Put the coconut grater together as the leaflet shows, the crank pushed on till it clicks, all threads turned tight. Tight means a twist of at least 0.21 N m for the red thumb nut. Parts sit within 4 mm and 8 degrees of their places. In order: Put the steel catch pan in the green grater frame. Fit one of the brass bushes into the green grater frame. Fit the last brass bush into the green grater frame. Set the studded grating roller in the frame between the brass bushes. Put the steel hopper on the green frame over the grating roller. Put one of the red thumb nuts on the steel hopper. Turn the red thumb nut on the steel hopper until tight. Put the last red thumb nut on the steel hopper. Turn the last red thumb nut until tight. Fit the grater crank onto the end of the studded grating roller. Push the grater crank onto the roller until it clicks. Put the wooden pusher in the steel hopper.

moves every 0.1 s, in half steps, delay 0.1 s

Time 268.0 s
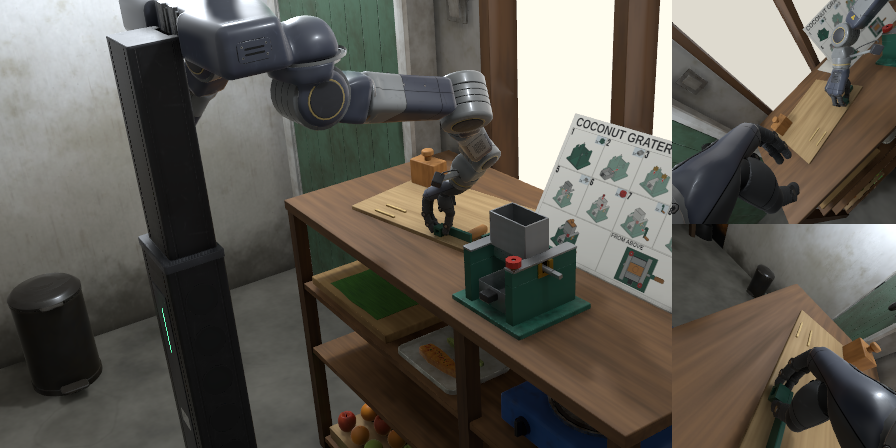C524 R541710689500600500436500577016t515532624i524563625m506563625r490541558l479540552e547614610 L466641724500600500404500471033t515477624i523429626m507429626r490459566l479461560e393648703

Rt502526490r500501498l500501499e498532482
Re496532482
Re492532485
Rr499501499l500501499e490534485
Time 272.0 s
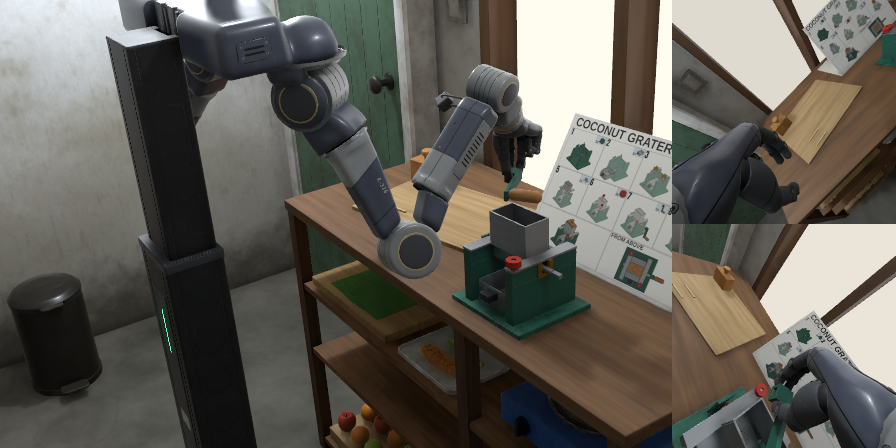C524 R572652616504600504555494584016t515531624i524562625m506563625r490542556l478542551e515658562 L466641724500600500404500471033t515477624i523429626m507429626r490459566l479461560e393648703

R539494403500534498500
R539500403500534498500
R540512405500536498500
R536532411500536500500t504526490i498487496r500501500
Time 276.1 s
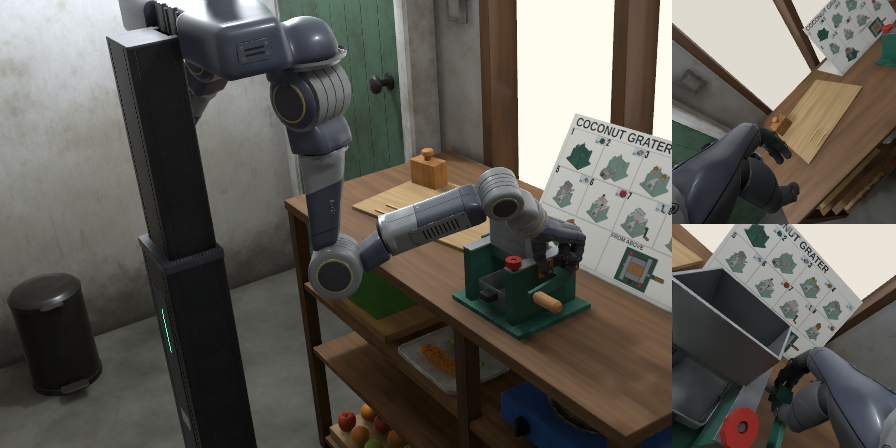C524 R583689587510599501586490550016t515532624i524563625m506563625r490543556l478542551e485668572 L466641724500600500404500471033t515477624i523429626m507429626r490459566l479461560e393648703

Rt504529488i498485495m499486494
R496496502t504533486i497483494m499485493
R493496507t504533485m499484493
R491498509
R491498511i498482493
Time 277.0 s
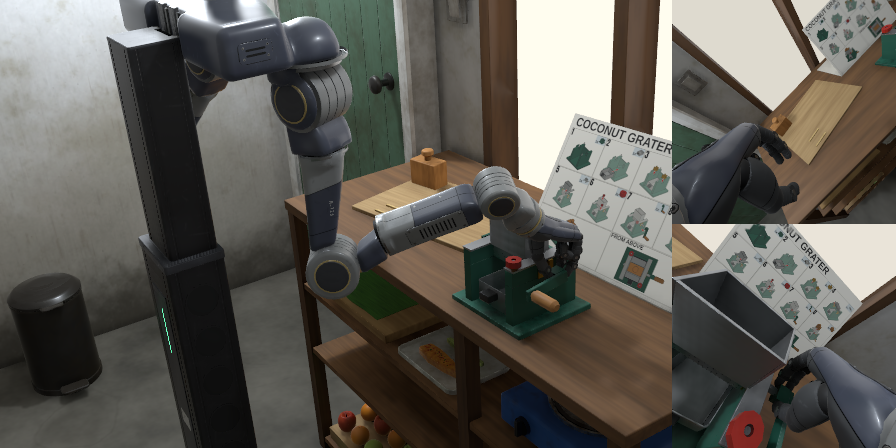C524 R583689588511599500587490549016t513532624i524562625m505563625r490543556l478542551e484668573 L467641723500600500404500471033t515477624i523429626m507429626r490459566l479461560e393648703

hold
hold
R496498502t504523492i498488496m501490496
R505498489t501505499i499497499m500497499
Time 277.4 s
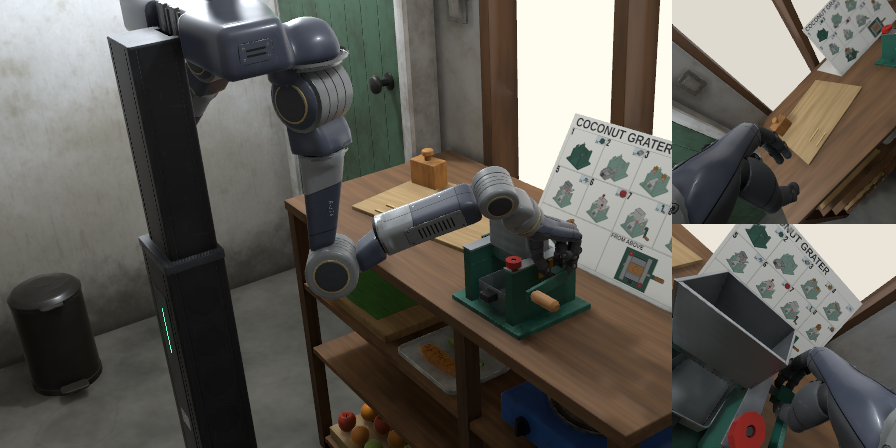C524 R583689588511599501586490549016t513532624i524562625m505563625r490543556l478542551e484668573 L467641724500600500404500471033t515477624i523429626m507429626r490459566l479461560e393648703

R505498489t500499500i500501500m500501500
R501498492t499498499i500503500m499503500
Rt499498499i500504500m500504500
Rt500495499i500505500m500506500r500499501l500500501
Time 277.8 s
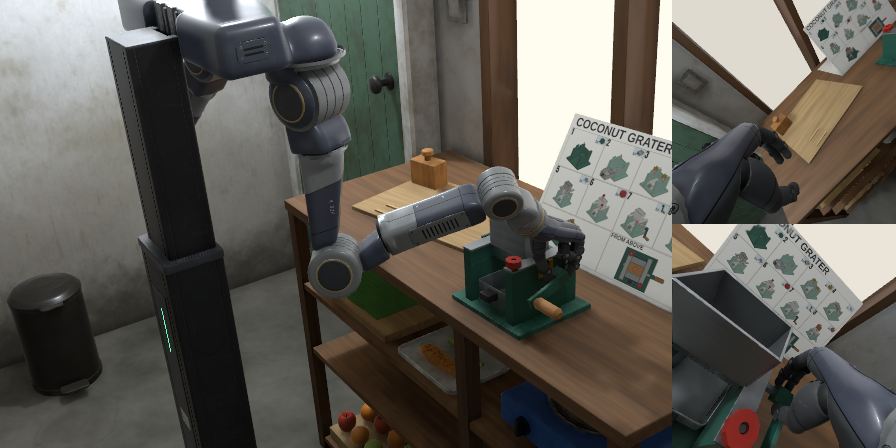C524 R583688587511599501586490550024t513527624i524566625m504566625r490543556l478542551e485668572 L466641724500600500404500471033t515477624i523429626m507429626r490459566l479461560e393648703

R500500498t501492500i500509500m501510500r500498503l500499504
Rt502493500i500509500m501509500r500499503l500499503
Rt502496501i499507500m501503500r500498506l501498505
Rt501500500i499500500m501499500r500500504l501500503
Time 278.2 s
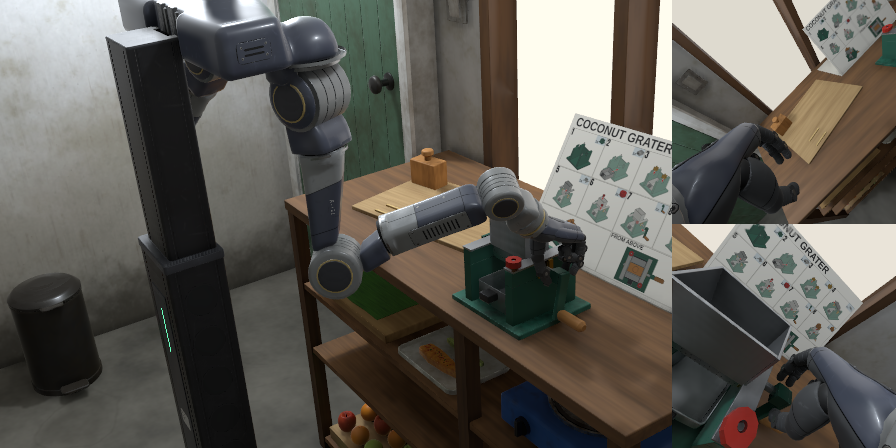C524 R583689587511599501586490550041t515519624i524576625m506575625r490541560l478540554e485668572 L466641724500600500404500471033t515477624i523429626m507429626r490459566l479461560e393648703

Ri500497500r500500503l500500503
Rr500500502l500500502
Rt500501500r500500502
Rr500500502
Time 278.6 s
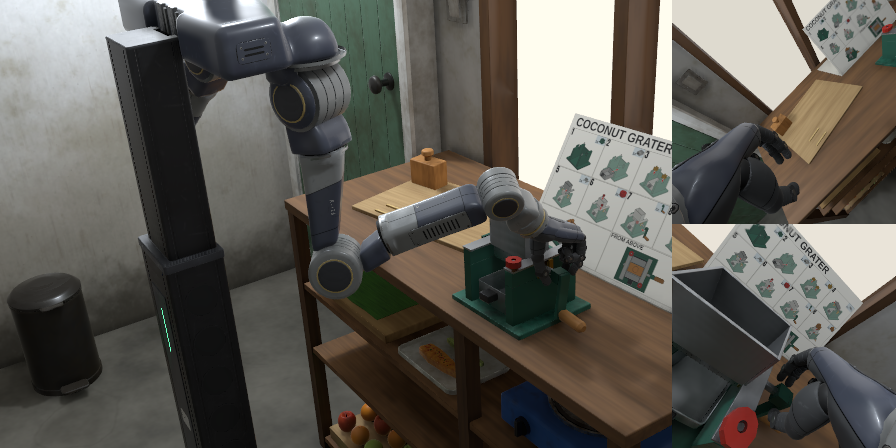C524 R583689587511599501586490550038t515520624i524573625m506573625r490541564l478540558e485668572 L466641724500600500404500471033t515477624i523429626m507429626r490459566l479461560e393648703

Rr500500502l501500501
hold
Rr500499501
R500488498t500504500i500495500m500495500l500499501
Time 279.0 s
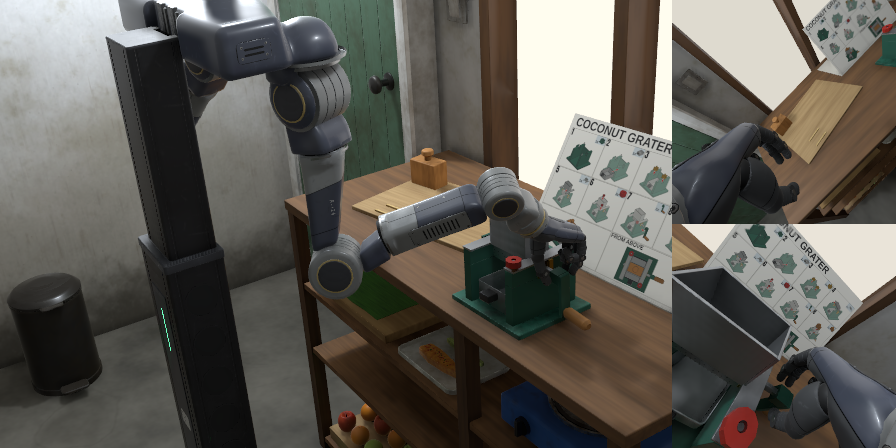C524 R583689587511599501586490550037t515521624i524573625m506573625r490541565l479540559e485668572 L466641724500600500404500471033t515477624i523429626m507429626r490459566l479461560e393648703

R500470498504502502500
R501458494517506510500t500504500i500495500m500495500
R503454488534510520500t500503500i500495500m500495500
R509464477545514527500t500503500i500495500m500495500
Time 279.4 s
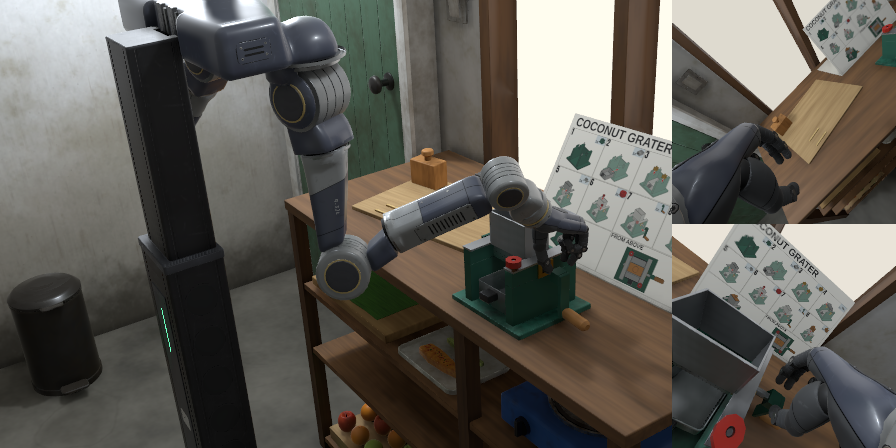C524 R583680586503599514589491545027t515525624i524567625m506567625r490540566l478539560e492667568 L466641724500600500404500471033t515477624i523429626m507429626r490459566l479461560e393648703

R518484462549516529500t500503500i500495500m500495500
R521506455551514526500t500504500i500495500m500495500e532486462
R521522455553514522500t500504500i500495500m500495500
R518534460553516522500t500504500i500495500m500495500
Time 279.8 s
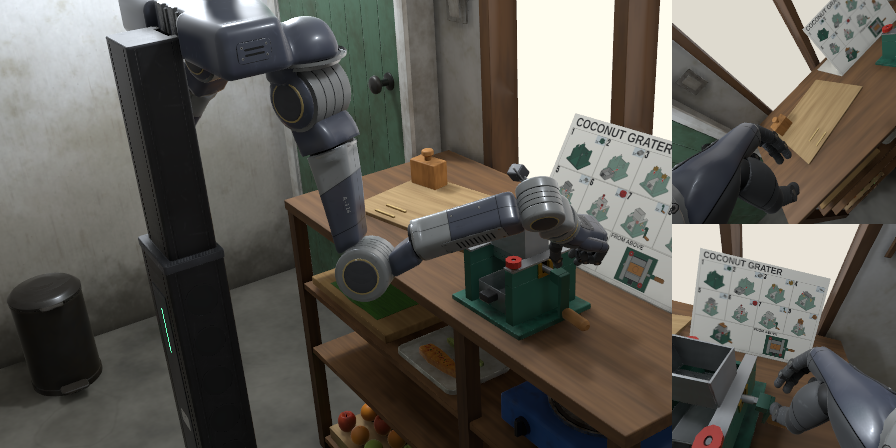C524 R588680579487585552595495532016t515529624i524560626m506561625r490540566l478539560e499664560 L467641724500600500404500471033t515477624i523429626m507429626r490459566l479461560e393648703

R511544471553516520500t500504500i500494500m500495500
R506548479550516519500t500504500i500494500m500495500
R503546488548514515500t500504500i500494500m500495500
R499534494533510510500t500504500i500495500m500495500
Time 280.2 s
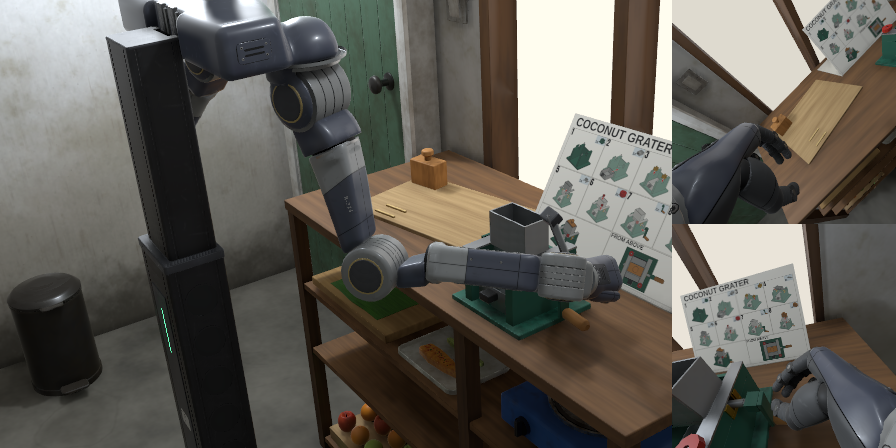C524 R590689575485556582598499519005t516534624i524554626m506555625r490540566l478539560e502662558 L467641724500600500404500471033t515477624i523429626m507429626r490459566l479461560e393648703

R498516498515506504500t499504500m500496500
Rt499504500
Rt500504500
Rt500505500
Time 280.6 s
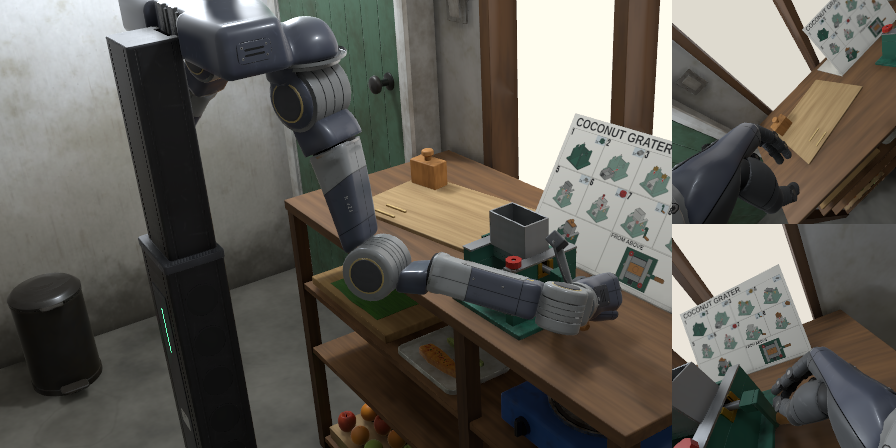C524 R590691575486550586599499517000t515539624i524550626m506551625r490540566l478539560e502662558 L466641724500600500404500471033t515477624i523429626m507429626r490459566l479461560e393648703

Rt500505500
Rt501508497i498496498m500496498r500500499l501500499
R498502498t502516494i497492497m499492496r500500497l501501498
Rt501510496i498495498m499494497l501501497
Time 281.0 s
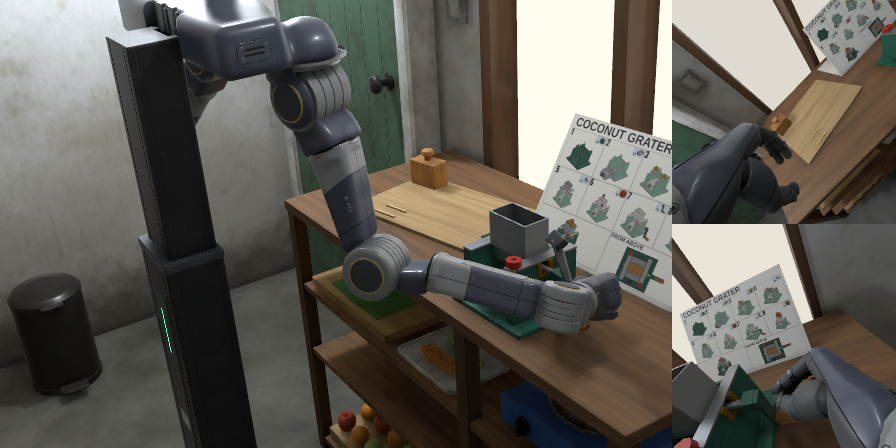C524 R590691575486550585599499517000t515542624i523550625m506550625r490540565l479539559e502662558 L467641724500600500404500471033t515477624i523429626m507429626r490459566l479461560e393648703

Rt501503499i500498499m500498499r500500497
R498498500t501502499r500500497l500500498
Rr500500497l500500498
R496498502r500501498l500500498
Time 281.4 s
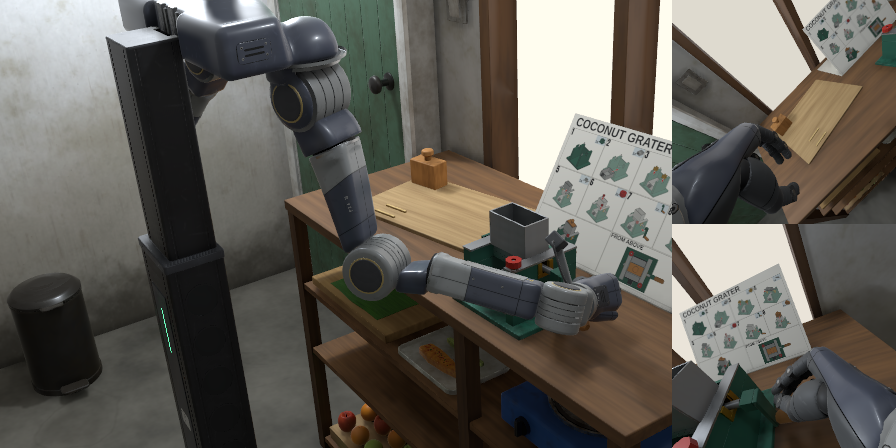C524 R590691575486550585599499517000t515541624i524550625m506550625r490540561l479540556e502663558 L466641724500600500404500471033t515477624i523429626m507429626r490459566l479461560e393648703

R491498511500498502500t500503499l500501499
R484498522
R485498524
R488498517
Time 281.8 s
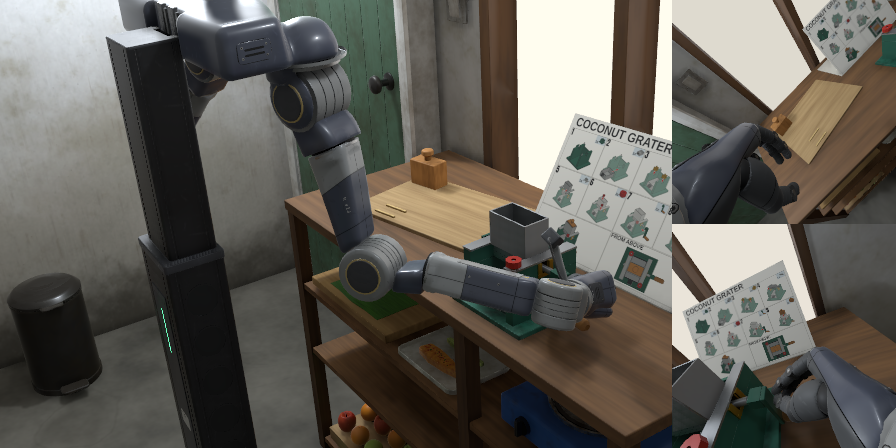C524 R587691579485550585598500518000t515541624i524550625m506550625r490541560l478541554e500664561 L467641724500600500404500471033t515477624i523429626m507429626r490459566l479461560e393648703

R490500515
R490502515
R486506518t501507497i499496498m499497498r500500501l501499501
R483510524t502517493i497491496m499492495r500501500l501500500
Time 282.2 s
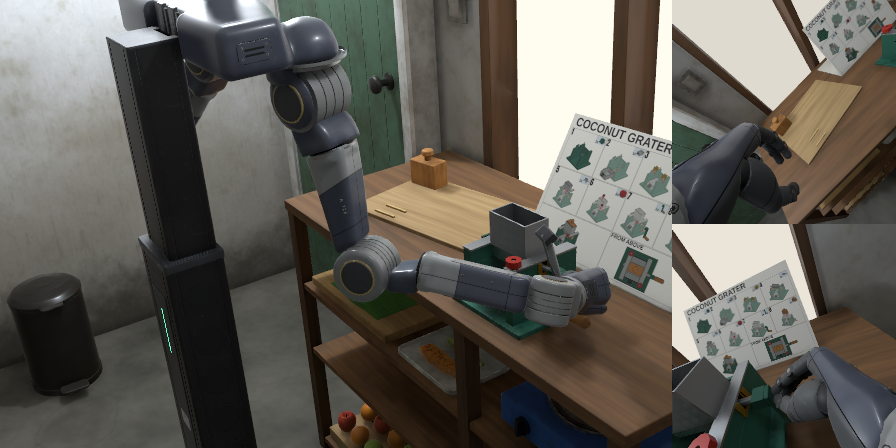C524 R587691580486550585599500516000t515542624i524550625m506550625r490541560l478541555e498664562 L467641724500600500404500471033t515477624i523429626m507429626r490459566l479461560e393648703

R481512528t503526488i496486494m499487493r500501498l500500499
R478516535m499488493l500500498
R476518539r500501497l500501498
R474516541t502517491l500501498
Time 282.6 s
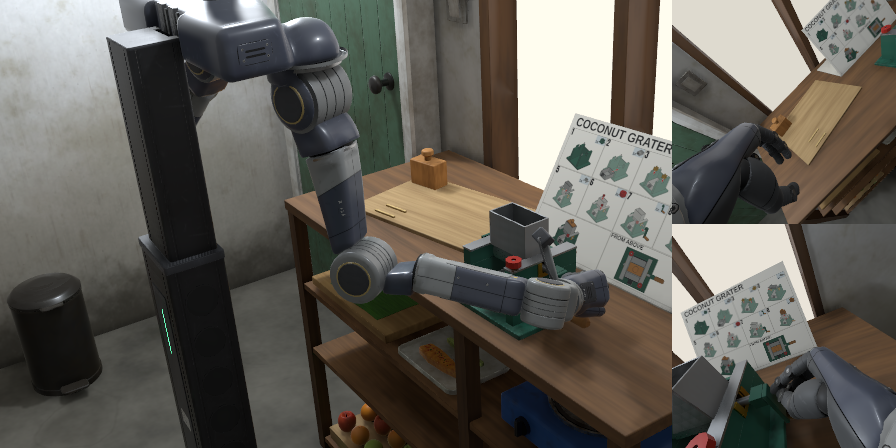C524 R587692580489550586599499514000t516555619i527550625m505541620r490542558l478541553e496665564 L467641723500600500404500472033t515477624i523429626m507429626r490459566l479461560e393648703

R473514543t502511493i493488494m500497498r500501498l500501498
hold
Rt501508495i494489495m500498499r499501498l500501498
Rt500500499i498493497m500504502r499501498
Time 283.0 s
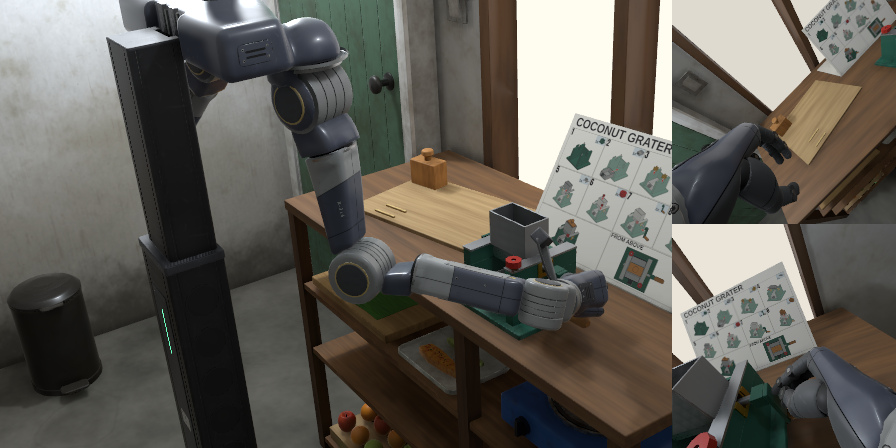C524 R586692581489549586599499513000t515555619i523550625m505540618r490543556l478542551e496665564 L467641723500600500404500471033t515477624i523429626m507429626r490459566l479461560e393648703

R480512536t499492502i501497499m500508504r500501498l500501498
R491504513498492502500t499489503i502499500m500510505l500500499
R505492487t498489503m500510506r500499502l501499502
R512488479i501500501r500498504l501498504
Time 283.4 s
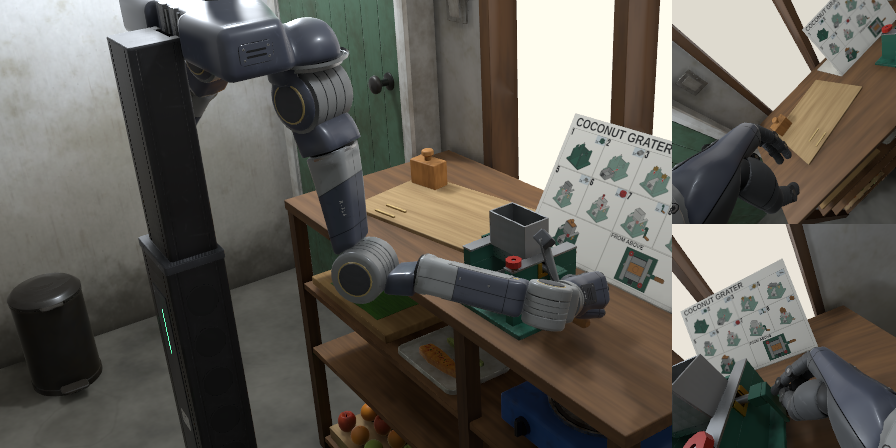C524 R587692580485550586599501516000t515553618i525549625m505540618r490543555l478542550e498664562 L466641724500600500404500471033t515477624i523429626m507429626r490459566l479461560e393648703

R513492474498496498500t497490503m499510506r500498504
R508498483i500501500r500499503l501499503
Rt497490502i500501500
Rt497490502r500500501
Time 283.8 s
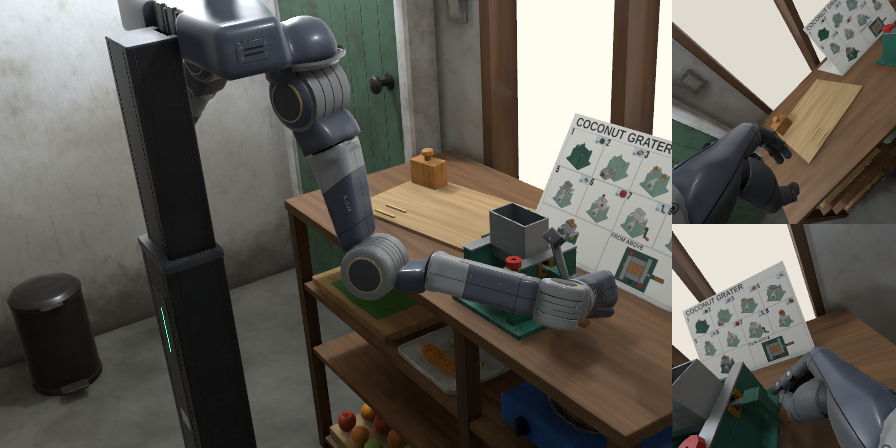C524 R589691577484550585598500518000t515551618i525549625m505540618r490541560l479540554e502663559 L466641724500600500404500471033t515477624i523429626m507429626r490459566l479461560e393648704

R498498500500500500500i501502501m498511507
Rt496491503
Rt496491503i502503501
R498498498t496491502
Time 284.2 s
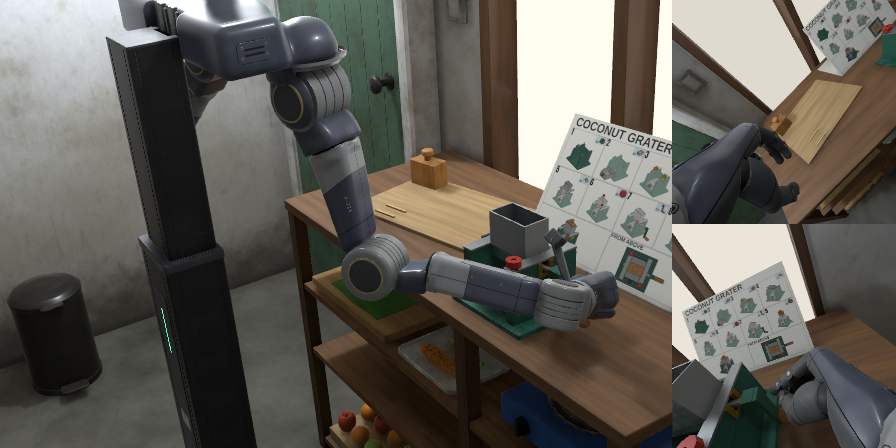C524 R589691577484550585598500518000t515551617i526549625m505539617r490541560l479540554e502663559 L466641724500600500404500471033t515477624i523429626m507429626r490459566l479461560e393648703

Rm497512508
Rt495490502
Ri501502501
R498498500
hold
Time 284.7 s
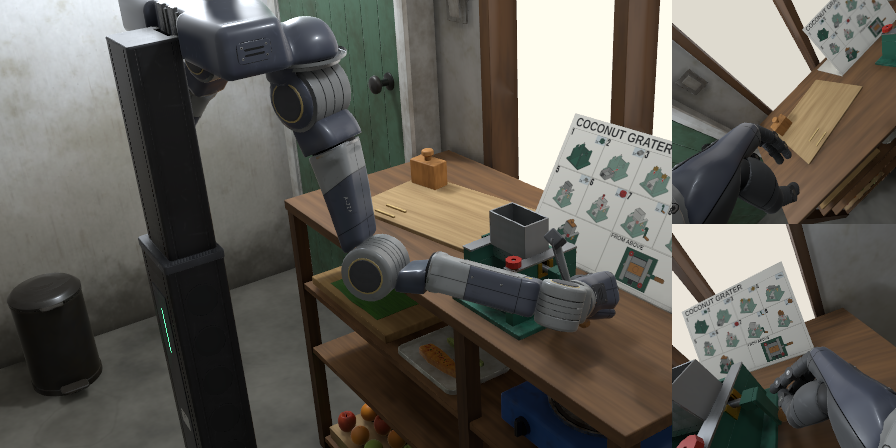C524 R589691576484550585598500518000t515548617i527551626m503545622r490541560l479540554e502663559 L467641724500600500404500471033t515477624i523429626m507429626r490459566l479461560e393648703

R501494490t497489502i500503500m500503501r500499506l500499505 L507502489502502500500t500502500i500499500m500499500
R509486471t500491503i500502501m501501501 L523508469504508502500
R506472449i500502501 L541516449506516503500
R496456432t502497502i500501500m502500500 L557520431511522505500
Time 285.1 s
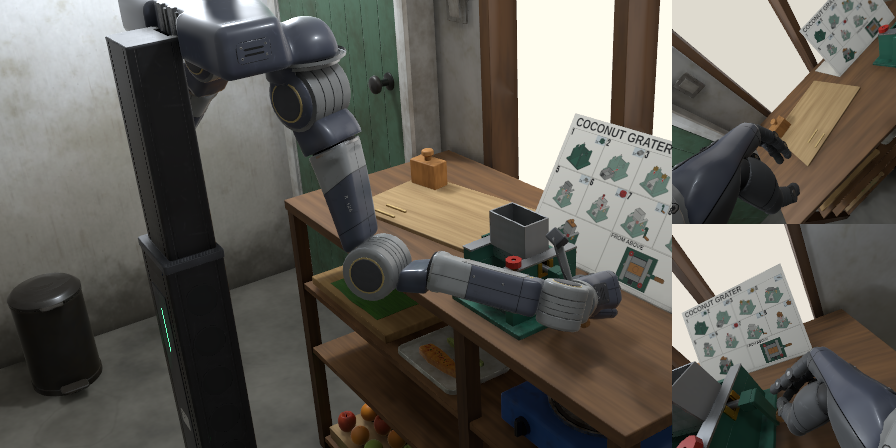C524 R590689572484550585598500518002t511534621i526551626m503552626r490540565l479539559e504661556 L470643720499600502403500476036t515478624i524428626m507428626r490459566l479461560e396649705

R482442426t502493502i499514501m501513500 L562522423513524505500e541498540
R468434429t502486501i499522501m500522499 L562524421513524505500e551494547
R460432434t501479501i499529500m501527499 L562524421512524503500e570494551
R461432436t501475501i500527499m502528500 L562524423512524503500e586494551
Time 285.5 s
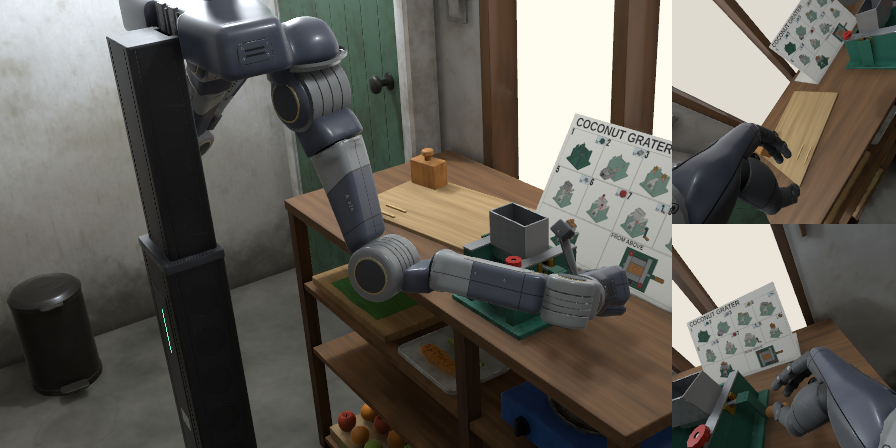C524 R585676556485550585598500518028t513524623i525567627m504567626r490540566l479539559e505658549 L484648703496599512400497494036t515479624i524428626m507428626r490459566l479461560e408648715

R466440443t501474501i499528499m502527500 L564524422512524503500e599492543
R473452455t501477500i499525498m501526500 L564524420512524501500e608492532
R483470472t501483498 L564524420512524501500e613492520
R491486489t501492499i499508498 L562524423512524501500e614492507
